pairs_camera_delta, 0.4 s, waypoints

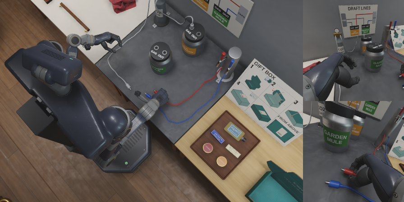R 40 -37 1594, -5 -4 100, 76 -65 1, 10, tips 16 33 124, 23 59 125, 6 56 125, -10 41 57, -22 41 52. L -192 -296 1532, 62 46 64, -66 74 11, 31, tips 15 -24 125, 24 -70 125, 6 -70 125, -10 -40 66, -22 -39 59. Base. Camera 1556, -8 -28 -96

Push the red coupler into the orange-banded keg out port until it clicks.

R: position x=+16 y=-23 z=-88 rotation rx=-1.9 ry=+8.8 rz=-13.7 grip=-10 thumb thumb_x=+0 thumb_y=+17 thumb_z=-6 index index_x=-1 index_y=-8 index_z=-3 middle middle_x=-1 middle_y=-10 middle_z=-5 ring ring_x=+0 ring_y=+1 ring_z=-1 little little_x=+0 little_y=+1 little_z=-1 | L: position x=+0 y=+0 z=+0 grip=-1 thumb thumb_x=+0 thumb_y=-1 thumb_z=+0 index index_x=+0 index_y=+0 index_z=+0 middle middle_x=+0 middle_y=+0 middle_z=+0 ring ring_x=+0 ring_y=+0 ring_z=+0 little little_x=+0 little_y=+0 little_z=+0 | base forward=+0 left=+0 turn_left=+0.0
